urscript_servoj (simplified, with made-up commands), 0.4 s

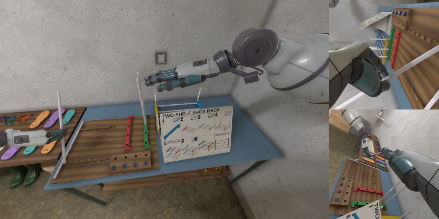R joints 95 68 -62 133 102 -51 -7, 503 -99 426, 9 27 -96, 32 90 28, 35, tips 73 128 92, 37 177 119, 6 190 126. L joints 107 94 -112 104 -24 39 28, 588 496 188, 76 -15 -64, 15 99 -6, 7, tips 22 -45 152, 29 -72 154, 5 -72 155. Torso joints 513. Base. Head -7 43. Camera 173 -10 690, 72 -9 -69, -12 -99 0
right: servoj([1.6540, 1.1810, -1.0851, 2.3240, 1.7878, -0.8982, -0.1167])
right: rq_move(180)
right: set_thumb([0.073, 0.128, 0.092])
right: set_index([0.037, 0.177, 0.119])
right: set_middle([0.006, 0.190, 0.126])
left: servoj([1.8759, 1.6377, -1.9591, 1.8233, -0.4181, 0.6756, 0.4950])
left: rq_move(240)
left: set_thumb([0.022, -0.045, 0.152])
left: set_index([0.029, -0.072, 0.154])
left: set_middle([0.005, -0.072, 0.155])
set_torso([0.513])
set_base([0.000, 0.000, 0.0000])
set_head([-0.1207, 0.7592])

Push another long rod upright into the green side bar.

right: servoj([1.6552, 1.1802, -1.0852, 2.3242, 1.7864, -0.8994, -0.1153])
right: rq_move(181)
right: set_index([0.038, 0.177, 0.120])
right: set_middle([0.006, 0.190, 0.125])
left: servoj([1.9677, 1.6092, -2.1110, 1.9227, -0.1726, 0.6732, 0.1141])
left: rq_move(255)
left: set_thumb([0.023, -0.060, 0.147])
left: set_index([0.029, -0.061, 0.151])
left: set_middle([0.006, -0.067, 0.152])
set_base([0.000, 0.000, -0.0002])
